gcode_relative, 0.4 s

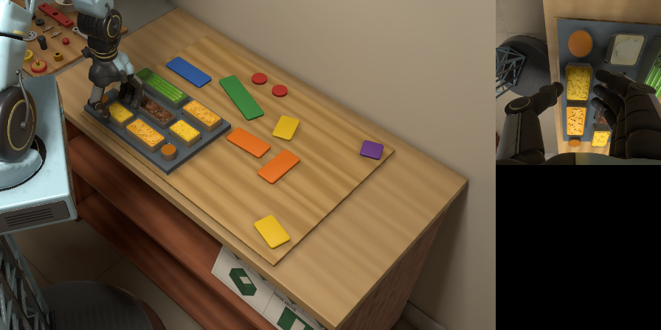R 295 418 85, 1 0 -100, 86 51 1, 55, tips 0 -40 176, 30 38 178, 0 38 178, -30 38 178. Base. Camera 280 -861 1243, 20 63 -75, 96 -28 2

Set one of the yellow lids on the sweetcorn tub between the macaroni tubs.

G91 G1 X0.0 Y0.2 Z21.4 A0.0 B0.0 C0.0 S58.3
